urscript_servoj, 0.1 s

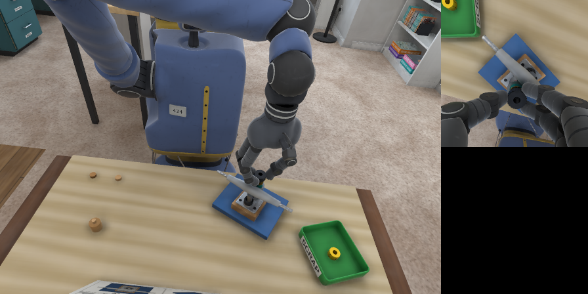R joints 141 3 -101 96 -75 50 -94, 572 198 136, -1 0 -100, 15 -99 0, 18, tips 0 -20 176, 15 20 178, -15 20 178. Torso joints 226. Camera 1000 58 625, -72 6 -69, 0 100 8
servoj([2.4658, 0.0504, -1.7651, 1.6828, -1.3053, 0.8776, -1.6330])
rq_move(225)
set_thumb([0.000, -0.020, 0.176])
set_index([0.015, 0.020, 0.178])
set_middle([-0.015, 0.020, 0.178])
set_torso([0.226])

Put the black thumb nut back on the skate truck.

servoj([2.4291, 0.0493, -1.7193, 1.6674, -1.3746, 0.8449, -1.1969])
rq_move(250)
set_thumb([0.000, -0.011, 0.173])
set_index([0.015, 0.014, 0.176])
set_middle([-0.015, 0.012, 0.176])
